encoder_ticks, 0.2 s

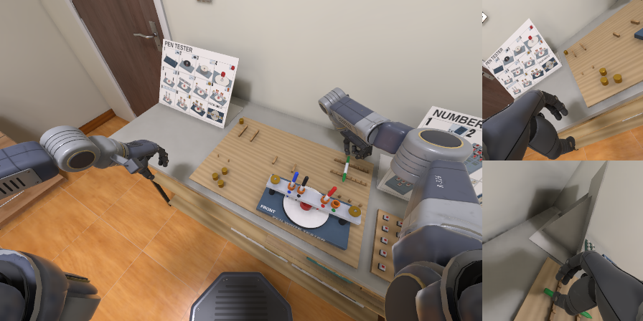R joints 27 81 -99 37 56 -107 128, 562 -428 59, -8 -14 -99, -49 -86 16, 19, tips 15 30 124, 24 64 126, 6 64 126, -10 40 66, -21 40 59. L joints 80 99 -101 117 80 -40 21, 439 261 128, 0 0 -100, -93 38 0, 38, tips 15 -20 125, 24 -74 125, 6 -73 125, -10 -40 66, -21 -39 59. Torso joints 538. Base. Head 0 52. Camera 109 0 592, 62 0 -79, 0 -100 0
2361,2969,919,2467,2690,829,3509,19,15,30,124,24,64,126,6,64,126,-10,40,66,-21,40,59,2959,3174,899,3381,2962,1587,2285,38,15,-20,125,24,-74,125,6,-73,125,-10,-40,66,-21,-39,59,538,0,0,2048,2048,2636

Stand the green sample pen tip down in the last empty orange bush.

2360,2966,919,2465,2688,832,3509,19,15,30,124,24,64,126,6,64,126,-10,40,66,-21,40,59,2959,3173,899,3380,2962,1587,2284,39,15,-20,125,24,-74,125,6,-73,125,-10,-40,66,-21,-39,59,538,0,0,2048,2049,2636
